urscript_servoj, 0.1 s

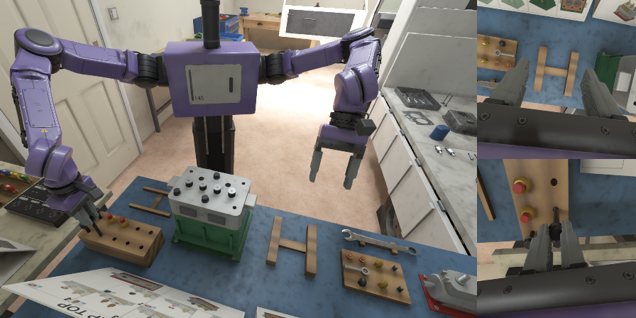R joints 134 53 25 96 94 73 -71, 513 -384 167, 1 0 -100, 96 -30 1, 16. L joints 131 49 54 95 89 70 -5, 608 234 339, 42 -19 -89, -41 -91 0, 68. Torso joints 777. Base. Camera 928 -45 701, -75 14 -65, 15 99 3
servoj([2.3383, 0.9301, 0.4290, 1.6747, 1.6411, 1.2699, -1.2388]) # right
rq_move(211) # right
servoj([2.2921, 0.8617, 0.9481, 1.6609, 1.5588, 1.2241, -0.0902]) # left
rq_move(71) # left
set_torso([0.777])
set_base([0.000, 0.000, 0.0000])

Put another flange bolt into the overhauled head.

servoj([2.4669, 0.9205, 0.4251, 1.6737, 1.6526, 1.4219, -1.4649]) # right
rq_move(254) # right
set_base([0.000, 0.000, -0.0004])
